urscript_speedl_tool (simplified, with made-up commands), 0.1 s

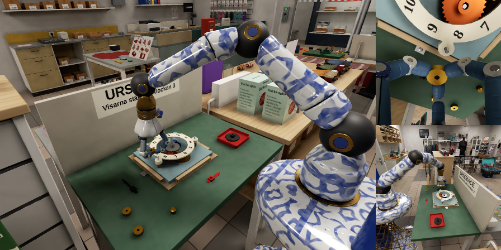R -138 451 595, -1 100 -1, 68 0 -73, 19, tips 0 -19 132, 14 8 132, -14 8 131. Base. Camera 549, -1 49 87, 100 2 0

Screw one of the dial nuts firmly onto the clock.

speedl(in_tool([0.056, 0.007, -0.006, 0.00, 0.00, -1.09]), a=5)
rq_move(247)
set_thumb([0.000, 0.000, 0.000])
set_index([0.000, 0.000, 0.000])
set_middle([0.000, 0.000, 0.000])
set_base([0.000, 0.000, 0.00])
